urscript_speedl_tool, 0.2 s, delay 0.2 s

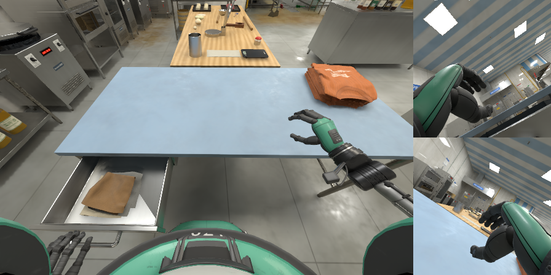R 312 370 329, -33 62 72, -18 -78 59, 49, tips 15 15 124, 21 79 126, 4 79 126, -12 80 122, -28 82 109. L -357 497 6, 13 20 97, -6 98 -19, 36, tips 15 -21 124, 21 -72 125, 4 -73 125, -13 -73 121, -27 -75 109. Base. Head 0 48. Camera 1334, 0 80 61, 100 0 0

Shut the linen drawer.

speedl(in_tool([0.000, 0.000, 0.000, 0.00, 0.00, 0.00]), a=5) # right
rq_move(125) # right
set_thumb([0.000, 0.000, 0.000]) # right
set_index([0.000, 0.000, 0.000]) # right
set_middle([0.000, 0.000, 0.000]) # right
set_ring([0.000, 0.000, 0.000]) # right
set_little([0.000, 0.000, 0.000]) # right
speedl(in_tool([-0.014, 0.099, -0.088, -0.25, -0.14, -0.13]), a=5) # left
rq_move(158) # left
set_thumb([0.000, 0.000, 0.000]) # left
set_index([0.000, 0.000, 0.000]) # left
set_middle([0.000, 0.000, 0.000]) # left
set_ring([0.000, 0.000, 0.000]) # left
set_little([0.000, 0.000, 0.000]) # left
set_base([0.000, 0.000, 0.00])
set_head([0.00, 0.00])
